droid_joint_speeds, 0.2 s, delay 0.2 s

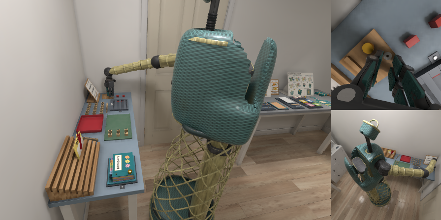R joints 68 37 95 51 -98 -72 -52, 930 -428 836, 0 0 -100, -91 41 0, 23. Torso joints 826. Base. Camera -16 912 1596, 23 -84 -50, -95 -30 8

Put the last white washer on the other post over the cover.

[0.00, 0.00, 0.00, 0.00, 0.00, 0.00, 0.00, 0.79, 0.000, 0.000, 0.000, 0.00]
